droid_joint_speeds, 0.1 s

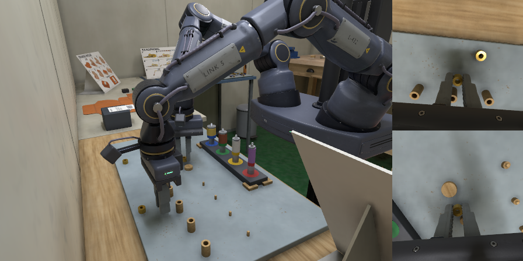R joints -1 65 30 81 -56 61 -16, 525 -21 839, 0 0 -100, 95 -32 0, 14. L joints -9 68 -14 51 -8 62 8, 650 163 843, 0 0 -100, 2 -100 0, 14. Torso joints 529. Base. Camera 756 577 1174, -39 -85 -37, -90 43 -3

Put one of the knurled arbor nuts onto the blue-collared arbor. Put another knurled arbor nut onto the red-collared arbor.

[0.13, -0.12, 0.31, 0.12, -0.12, 0.21, -1.45, 1.00, -0.41, -0.40, -0.43, 0.51, 0.26, -0.02, 1.70, 1.00, 0.007, 0.000, 0.000, 0.00]
